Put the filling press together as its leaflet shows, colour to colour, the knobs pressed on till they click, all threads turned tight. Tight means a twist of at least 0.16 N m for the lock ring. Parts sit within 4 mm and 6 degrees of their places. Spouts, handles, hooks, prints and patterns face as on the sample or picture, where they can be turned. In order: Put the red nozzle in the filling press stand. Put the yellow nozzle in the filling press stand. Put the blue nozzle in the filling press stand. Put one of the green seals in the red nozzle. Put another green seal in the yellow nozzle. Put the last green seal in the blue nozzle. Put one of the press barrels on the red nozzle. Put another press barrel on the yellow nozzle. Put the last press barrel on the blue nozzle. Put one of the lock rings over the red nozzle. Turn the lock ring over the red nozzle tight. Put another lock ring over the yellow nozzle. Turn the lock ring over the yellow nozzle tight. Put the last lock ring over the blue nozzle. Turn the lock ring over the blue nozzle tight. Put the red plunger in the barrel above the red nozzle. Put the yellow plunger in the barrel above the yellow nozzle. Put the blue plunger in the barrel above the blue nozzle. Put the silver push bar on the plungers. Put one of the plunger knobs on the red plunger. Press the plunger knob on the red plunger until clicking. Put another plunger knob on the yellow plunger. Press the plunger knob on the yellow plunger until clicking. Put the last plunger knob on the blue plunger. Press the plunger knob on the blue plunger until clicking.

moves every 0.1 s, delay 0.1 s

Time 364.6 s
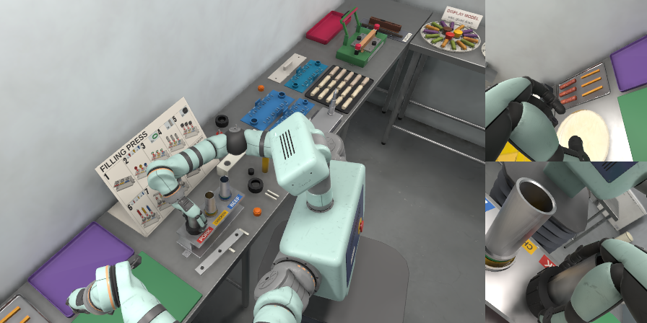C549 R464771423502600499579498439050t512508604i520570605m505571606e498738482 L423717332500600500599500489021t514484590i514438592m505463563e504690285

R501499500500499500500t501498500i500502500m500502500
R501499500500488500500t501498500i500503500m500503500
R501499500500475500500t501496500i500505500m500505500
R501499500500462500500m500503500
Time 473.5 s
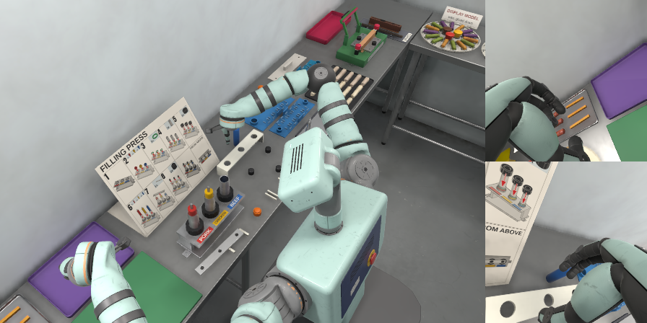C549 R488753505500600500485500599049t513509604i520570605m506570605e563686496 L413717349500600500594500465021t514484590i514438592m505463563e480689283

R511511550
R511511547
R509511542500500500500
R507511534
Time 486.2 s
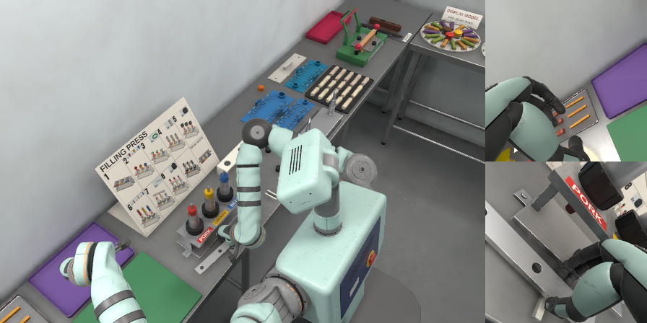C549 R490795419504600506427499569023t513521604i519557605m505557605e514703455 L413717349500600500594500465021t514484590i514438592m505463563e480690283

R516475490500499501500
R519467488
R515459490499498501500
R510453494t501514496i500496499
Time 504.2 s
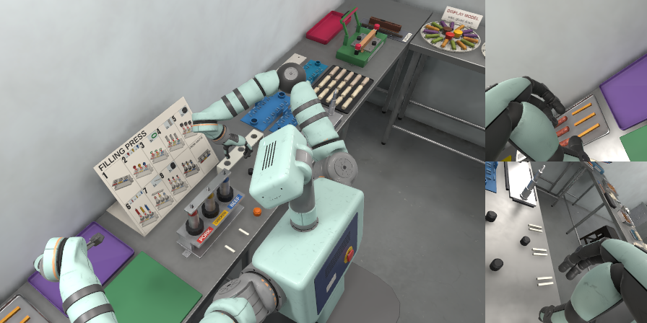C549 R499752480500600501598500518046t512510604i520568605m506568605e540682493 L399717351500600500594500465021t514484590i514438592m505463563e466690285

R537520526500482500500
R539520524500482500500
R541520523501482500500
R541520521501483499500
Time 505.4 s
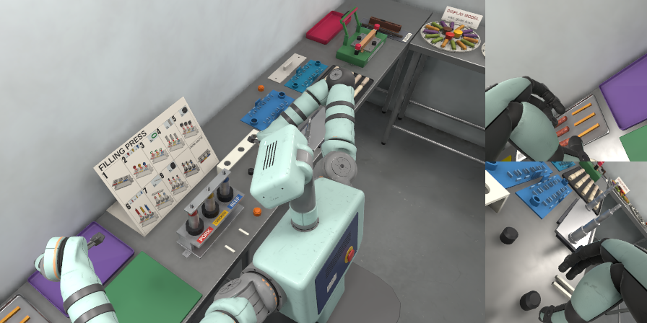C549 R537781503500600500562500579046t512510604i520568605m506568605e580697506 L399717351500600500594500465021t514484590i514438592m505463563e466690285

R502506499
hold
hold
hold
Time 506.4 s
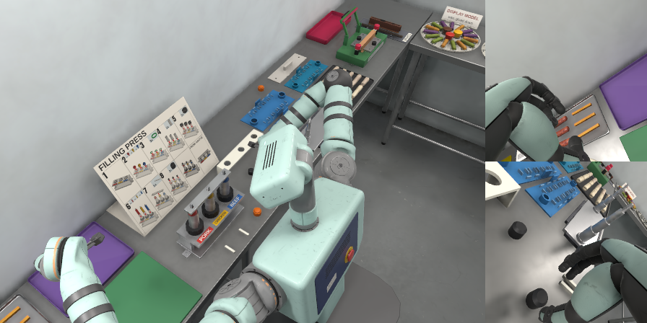C549 R537785504500600500558500581046t512510604i520568605m506568605e578698507 L399717351500600500594500465021t514484590i514438592m505463563e466690285

R501508499t500506500i500494500m500495500
R501516499501499500500t500512500i500489500m500489500
R501519500t500512500i500488500m500488500
R501519500m500492500
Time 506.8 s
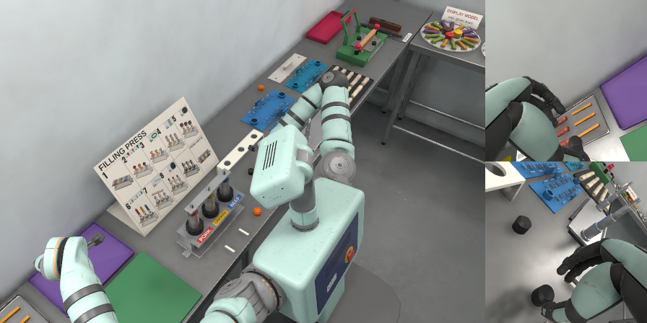C549 R537790503500600501557499582031t512517605i520561605m506561605e576700508 L399717351500600500594500465021t514484590i514438592m505463563e466690285

R502514499t500504499i499498499m500498499
R501507499t500501500i500498500m500498500
R501502500i499500500m500499500
R501500500t501507498i500496499m500496499
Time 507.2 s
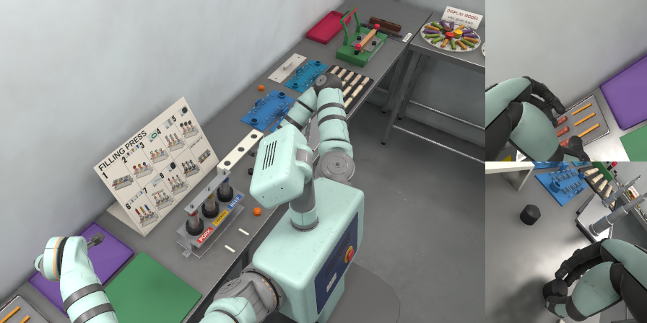C549 R537796503500600501557499582021t513522604i520556605m505556605e572703509 L399717351500600500594500465021t514484590i514438592m505463563e466690285

Rt501514496i499494498m500494498
Rt502516495i499492498m499493497
R501497500
R498490499i499492498m500492497
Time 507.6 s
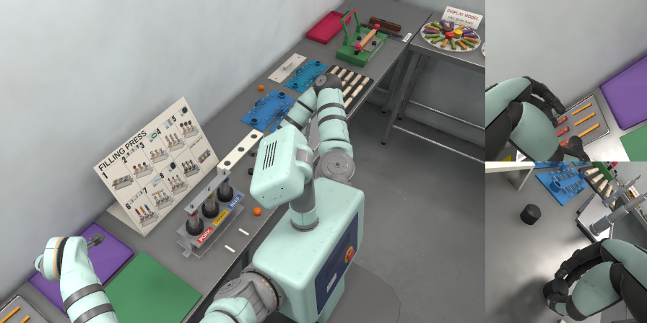C549 R537796503500600501557500582017t513525604i520554605m505555604e572704509 L399717351500600500594500465021t514484590i514438592m505463563e466690285

R493482497500499500500
R482477494500498500500t501515496
R469475490500498500500
R460475487500498500500
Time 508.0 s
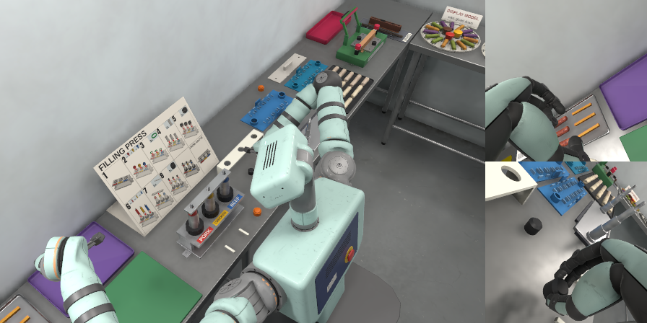C549 R531788502500600501556500583017t513525604i520554605m506554604e571700508 L399717351500600500594500465021t514484590i514438592m505463563e466690285

R456476486500498500500
R455476486500498500500
R455475486500497500500
R456475484500497501500
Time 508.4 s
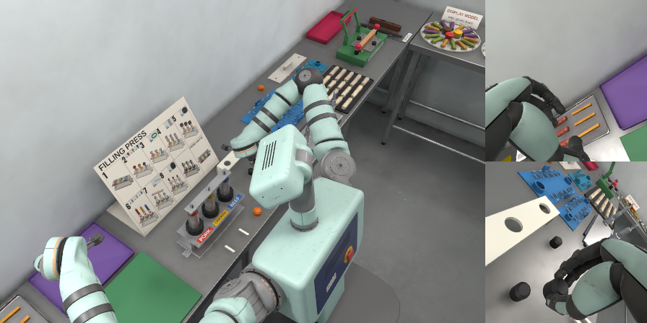C549 R511778496501600501553499585017t513525604i520554605m506554604e555695505 L399717351500600500594500465021t514484590i514438592m505463563e466690285

R457475482500497501500
R459474480500497501500
R461474476500497500500
R464473472500497500500
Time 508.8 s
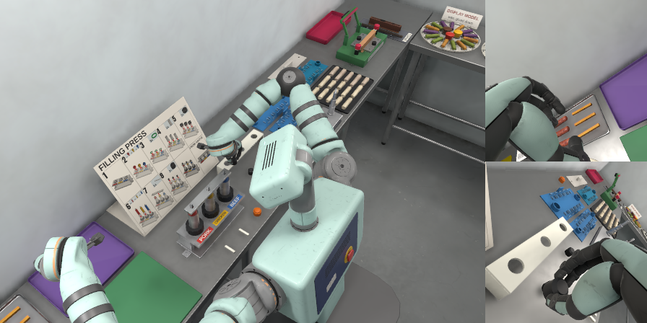C549 R492767487500600501549499587017t513525604i520554605m506554604e540690497 L399717351500600500594500465021t514484590i514438592m505463563e466690285

R467473469500497501500
R472473465500496501500
R476473462
R480473459499497501500
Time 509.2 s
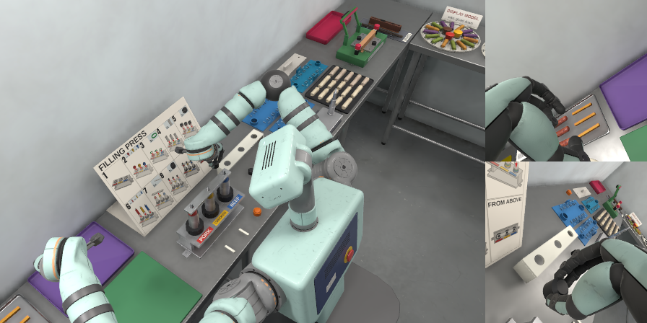C549 R477756472500600501545499589017t513525604i520554605m506554604e527684485 L399717351500600500594500465021t514484590i514438592m505463563e466689285

R484474457499497501500
R488475455500497500500
R491476454500497500500
R492476454500497500500
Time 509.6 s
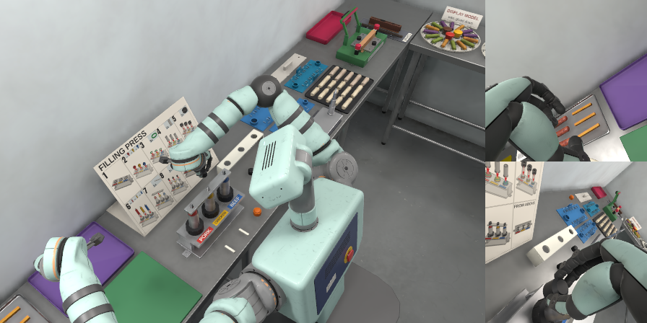C549 R470745453500600501541499591017t513525604i520554605m506554604e519678471 L399717351500600500594500465021t514484590i514438592m505463563e466690285

R492476454500497500500
R493478457500498501500
R494481461499498501500
R495486467499498500500
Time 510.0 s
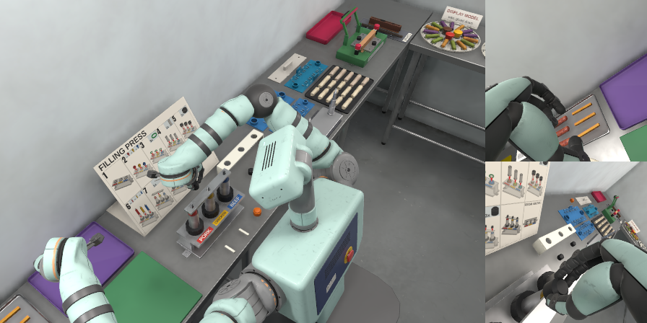C549 R466735433500600501538499593017t513525604i520554605m506554604e515673454 L399717351500600500594500465021t514484590i514438592m505463563e466690285

R496492474500498500500
R498501485
R500508494499499501500
R501506500499499501500
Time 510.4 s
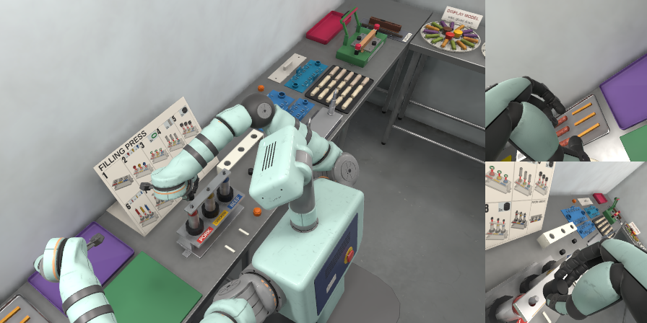C549 R464734423500600501535499594017t513525604i520554605m506554604e513672444 L399717351500600500594500465021t514484590i514438592m505463563e466690285

R502501501
Re497504501
hold
hold
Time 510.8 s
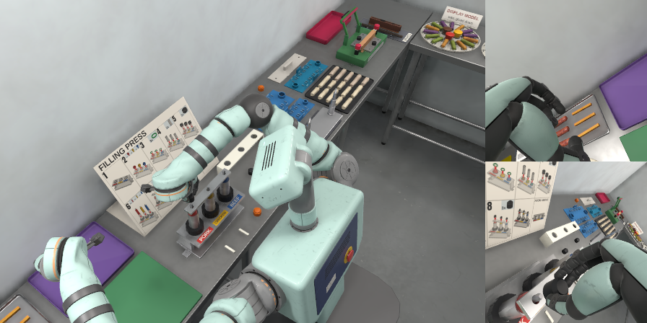C549 R464735423499600501535499594017t513525604i520554605m506554604e512674445 L399717351500600500594500465021t514484590i514438592m505463563e466690285

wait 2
R502499501
R503499501
Rt500515495m499493498
hold
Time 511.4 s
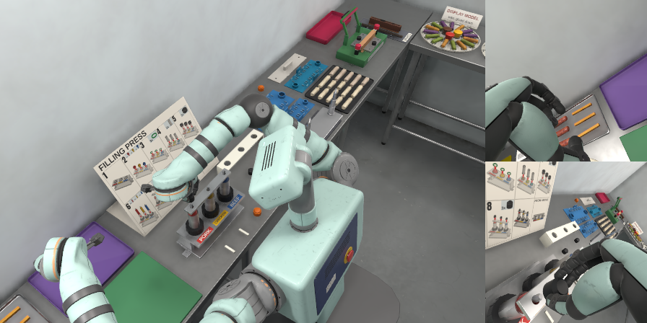C549 R464735423499600501535500594017t513525604i520554605m506554604e512674446 L399717351500600500594500465021t514484590i514438592m505463563e466690285

hold
R501506500501500499500
R500512499502500499500
R500512499
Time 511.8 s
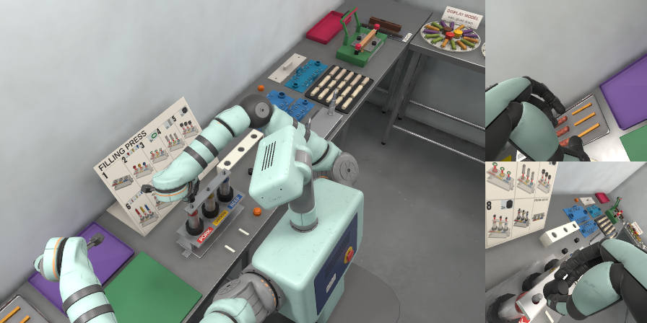C549 R464736423500600501535499594017t512525604i520554605m505555605e511674446 L399717351500600500594500465021t514484590i514438592m505463563e466690285

R502509500
R502506500
R502505500
R502505501
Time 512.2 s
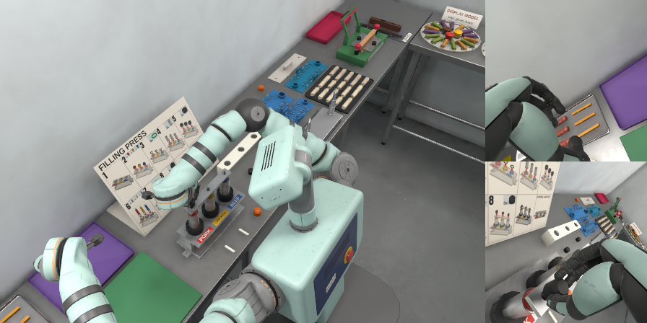C549 R464741423501600503535497594017t512525604i520554605m505555605e509677445 L399717351500600500594500465021t514484590i514438592m505463563e466690286

R501504501
R501502500
hold
hold
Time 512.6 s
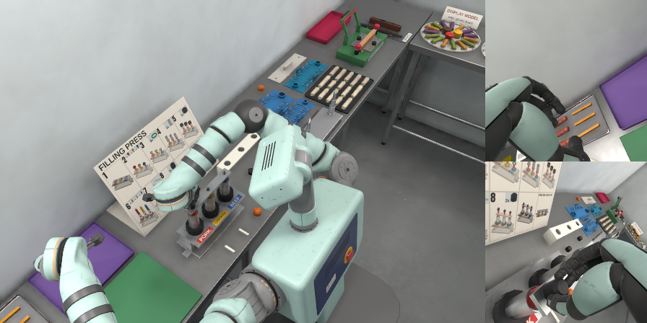C549 R464744423500600503535497594017t512525604i520554605m505555605e508678446 L399717351500600500594500465021t514484590i514438592m505463563e466690285

hold
R502498500500502500500t501508498i499496499m500496499
R502498500500504500500t500501500i500499500m500499500
Rt500499500i500501500m500501500
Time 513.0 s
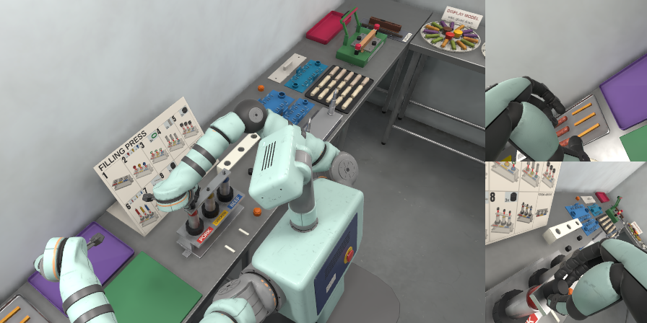C549 R464743423501600503536497593017t512525604i520554605m505555605e508679446 L399717351500600500594500465021t514484590i514438592m505463563e466690285

R501498501t500499500i500502500m500502500
R502490501501500500500t500498500i500502500m500502500
R502483501501500499500t500498500i500503500m500503500
R502487500t500498500
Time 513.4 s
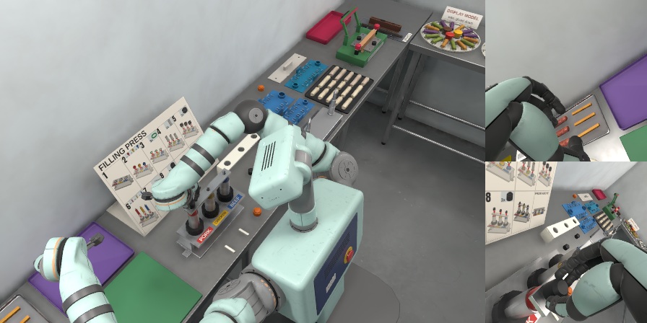C549 R464742423501600503538497592022t512523604i520556605m505557605e509678445 L399717351500600500594500465021t514484590i514438592m505463563e466690285

Rt500498500
Rt501498500
Ri500501500
Rt501503500i500498500m500497500
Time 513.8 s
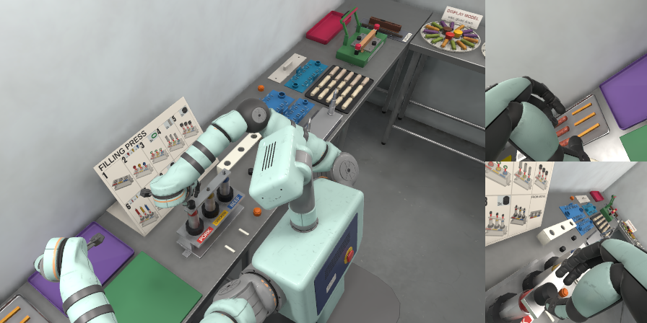C549 R464739423502600503538496592026t512520604i520559605m505559605e510676444 L399717351500600500594500465021t514484590i514438592m505463563e466690286

R501499500500498500500t500505500i500496500m500495500
R501499499500496501500m500495500
Rt500504500i500496500m500494500
R502498500500499500500t500503500i500496500m500494500
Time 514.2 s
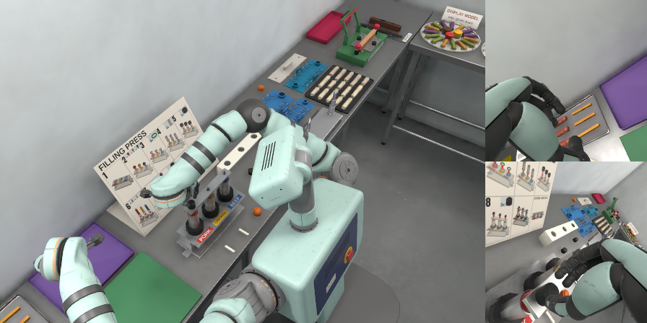C549 R464739423501600504535496594019t513524604i520556605m505555606e510676444 L399717351500600500594500465021t514484590i514438592m505463563e466690285

Rt500504500i500496500m500494500
Rt500504500i500496500m500494499
R502500500t500504500i500496500m500494499
R502501500t500504500i500495500m500495500
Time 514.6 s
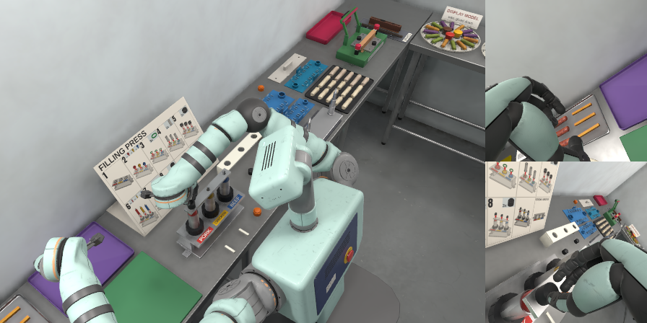C549 R464739423501600504534496594009t513528604i520551605m505548605e510676444 L399717351500600500594500465021t514484590i514438592m505463563e466690285

R502503500t500504500i500495500m500496500
R501505500t500504500i500495500
R501506500t500504500i500495500
R501508501t500505500
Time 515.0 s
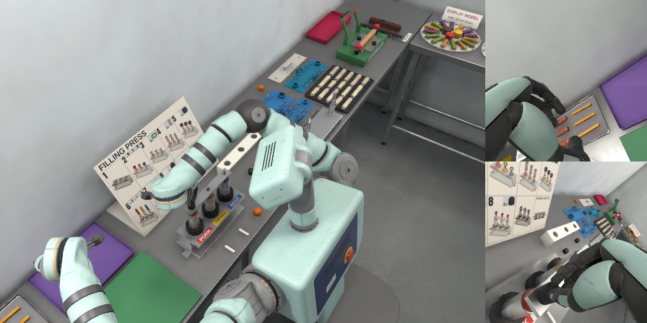C549 R464740422501600504534496594000t513532605i520546605m505542604e509676444 L399717351500600500594500465021t514484590i514438592m505463563e466690285

R501509501t500508497i498496498m500498499
R501510501i498496498m500498500
Ri498495498
hold
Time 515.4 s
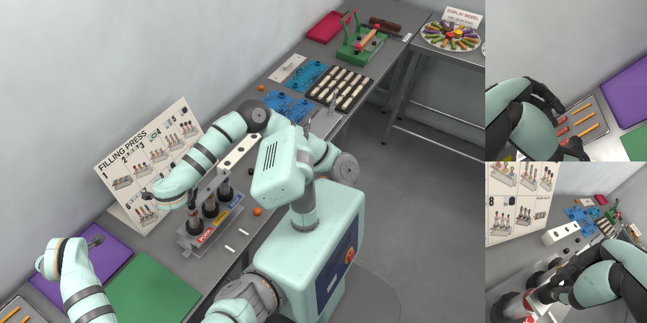C549 R464741422500600504534496594000t512533604i521546606m505541604e509677444 L399717351500600500594500465021t514484590i514438592m505463563e465690286

hold
R502499500t501505499i499497499m500502501
R502491503t501494500i501508500m501513502
R505490517t500481501i501517501m501523502
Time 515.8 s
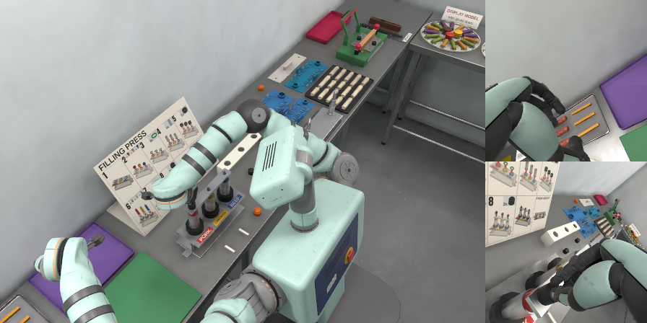C549 R464740423501600504534496594000t513534604i520544605m505542604e509677444 L399717351500600500594500465021t514484590i514438592m505463563e465690286

R510494532t500476501i501523500m500525501
R513505543i499517499e509502538
R513514548
R512518549499500500500
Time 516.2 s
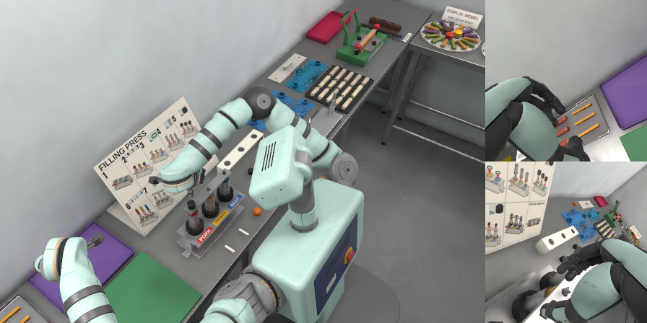C549 R468741437501600503534497594042t513512605i521566605m505567606e514675455 L399717351500600500594500465021t514484590i514438592m505463563e466690286

R513519547
R516520545
R520519544
R523519543
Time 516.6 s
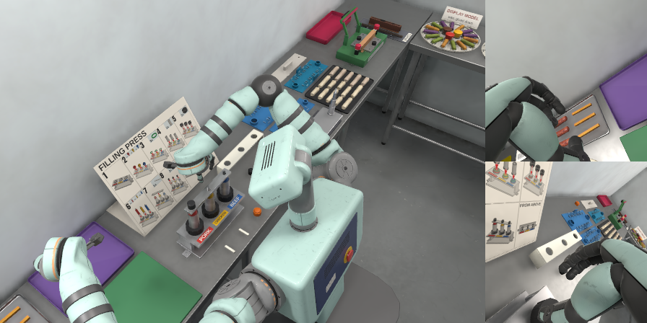C549 R473750458501600502534498594046t513510605i520568605m505569606e520678472 L399717351500600500594500465021t514484590i514438592m505463563e466690285

R526520541
R529520539500500501500
R532520537
R534519535500500500500e531513529
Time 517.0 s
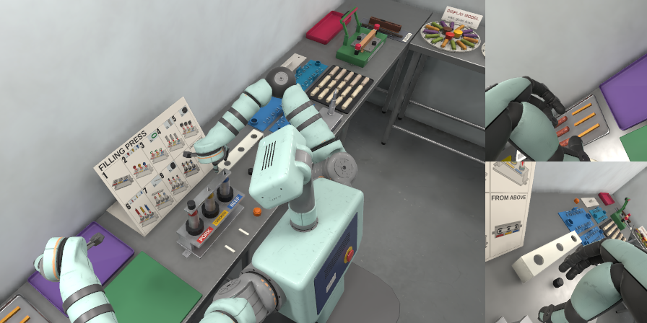C549 R485759476500600502534498594046t513510605i520568605m505569606e531682487 L399717351500600500594500465021t514484590i514438592m505463563e466690285

R536519533e532513526
R538520532
R537521530499500500500
R533522526
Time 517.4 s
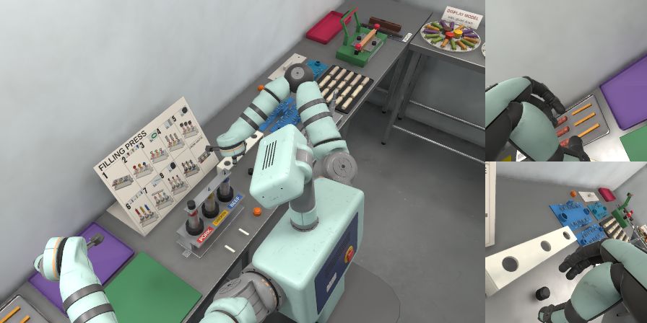C549 R500769491500600501534499594046t513510605i520568605m505569606e546687499 L399717351500600500594500465021t514484590i514438592m505463563e466689285

R527523522
R518524514
R509524507
R503520502
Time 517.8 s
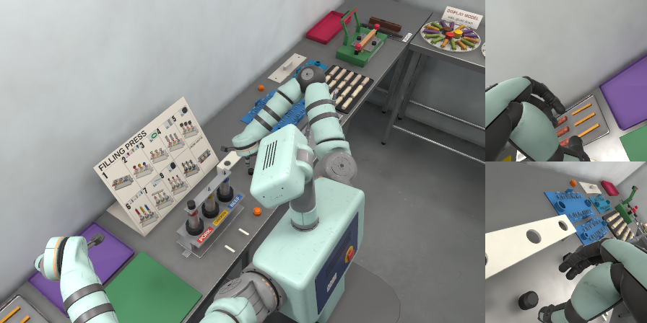C549 R510780499500600500534500594046t513510605i520568605m505569606e556693504 L399717351500600500594500465021t514484590i514438592m505463563e466690285

R501514500
R501506500
hold
hold
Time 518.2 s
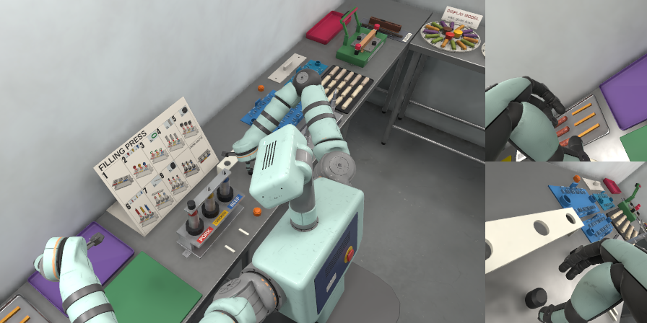C549 R510785499500600501534499594046t513510605i520568605m505569606e554697505 L399717351500600500594500465021t514484590i514438592m505463563e466689285

R501499499
R501501500t500503499i500497500m500497499
R501508500t500509499i500491500m500491499
R501515500t500512500i500488500m500488500
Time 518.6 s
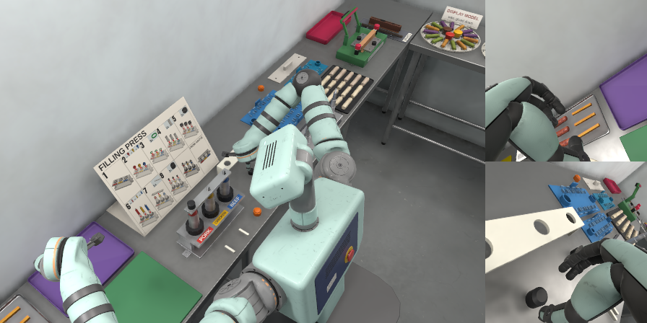C549 R510786499500600501534499594043t513512605i520567605m505567605e554697506 L399717351500600500594500465021t514484590i514438592m505463563e466689285

R501519500t500511500i500488500m500488500
R501519500t500501500i500499500m500499500
R501513500t500506499i499497500m500497499
R501507500t500503500i500497500m500497500
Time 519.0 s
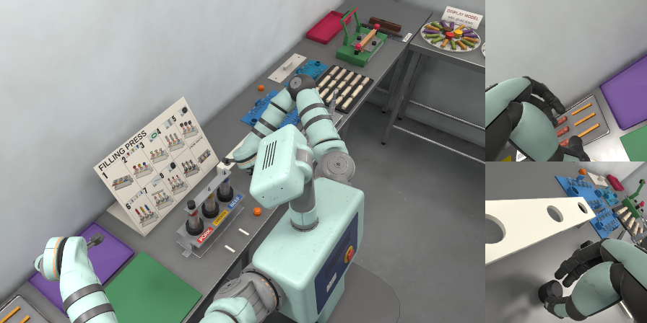C549 R510794499500600501534499594023t513521604i520557605m505557605e550702506 L399717351500600500594500465021t514484590i514438592m505463563e466689285

R501503500
Rt500502500i500499500m500499500
Rt501510497i499497498m500498498
Rt501516495i499494498m500495497
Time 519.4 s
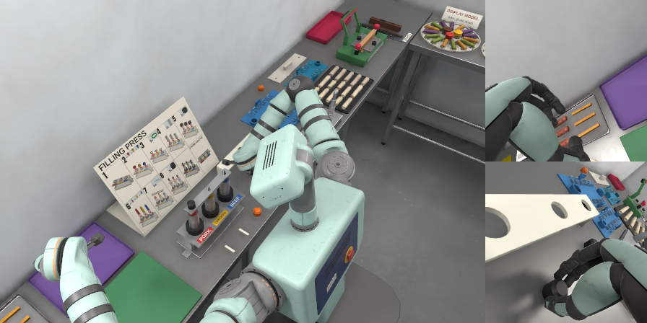C549 R510796499500600501534499594020t513523605i520555605m505555605e549704507 L399717351500600500594500465021t514484590i514438592m505463563e466689285

R501498500t501516495i499493498m500494498
R501489500t501515495i499492498m500492498
R501477500
R502465499i499491498m499491497
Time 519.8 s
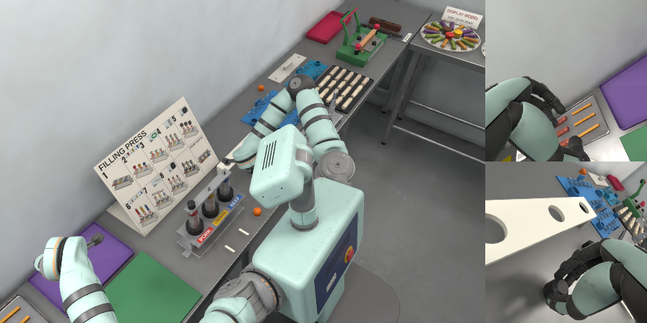C549 R510793500500600501534499594017t513525604i520554605m506555605e550703506 L399717351500600500594500465021t514484590i514438592m505463563e466690285

R501456499
R497451497
R492449494
R483452487
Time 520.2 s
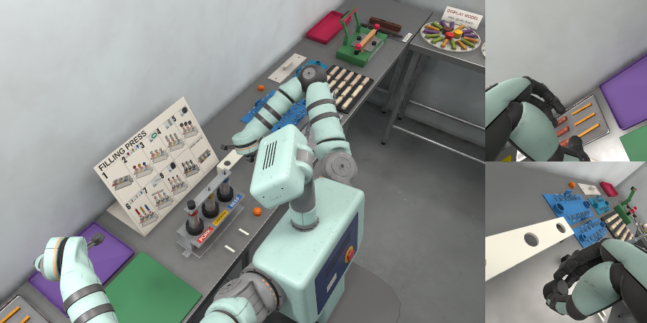C549 R509773499500600501534500594016t513525604i521554605m505554605e557692504 L399717351500600500594500465021t514484590i514438592m505463563e466689285

R474459480
R467467474500501500500
R463474471
R463478467
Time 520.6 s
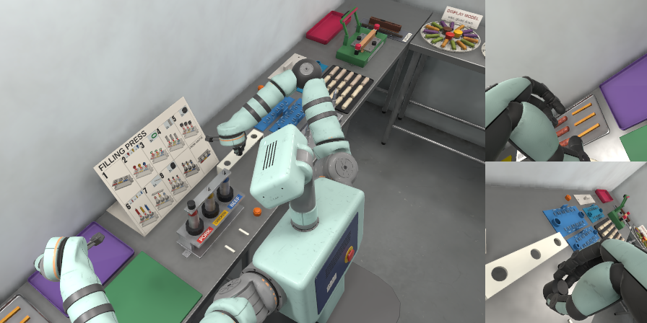C549 R497757489500600501535499594016t513525604i521554605m505554605e551682497 L399717351500600500594500465021t514484590i514438592m505463563e466690285

R467479464
R472479460
R478479457
R484479454
